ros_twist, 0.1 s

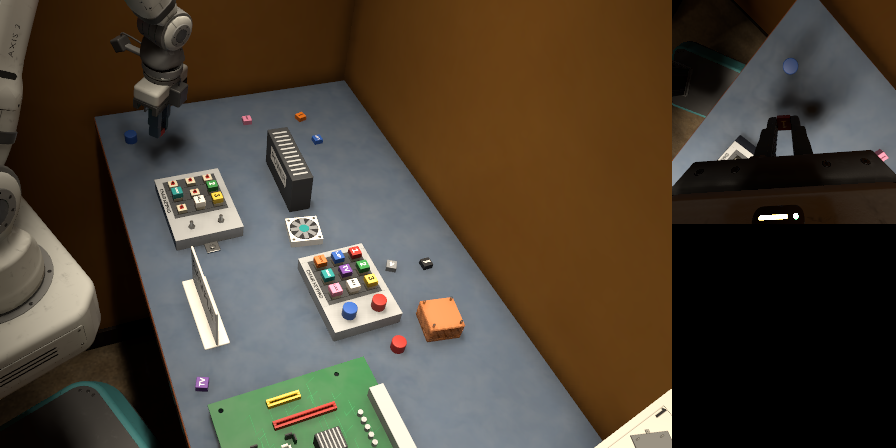R 455 196 73, -7 11 -99, 89 47 -1, 17. Camera -57 -707 880, 54 45 -71, 73 -68 12

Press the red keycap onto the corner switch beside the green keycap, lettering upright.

twist: {linear: {x: 0.028, y: -0.209, z: 0.026}, angular: {x: 0.04, y: 0.01, z: 1.30}}
gripper: {position: 0.000}
